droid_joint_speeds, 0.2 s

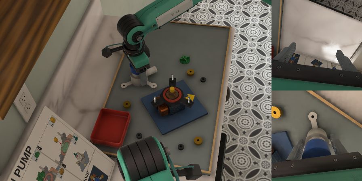R joints 89 47 -98 82 -89 81 4, 672 -331 43, -1 0 -100, 53 -85 -1, 70. L joints 91 41 -77 103 -86 103 -117, 573 184 210, 0 0 -100, 0 100 0, 110. Torso joints 687. Base. Camera 495 464 980, 15 -60 -78, -99 -11 -10

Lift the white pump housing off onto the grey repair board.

[0.00, 0.00, 0.00, 0.00, 0.00, 0.00, 0.00, 0.35, 0.00, 0.00, 0.00, 0.00, 0.00, 0.00, 0.00, 0.00, 0.000, 0.000, 0.000, 0.00]
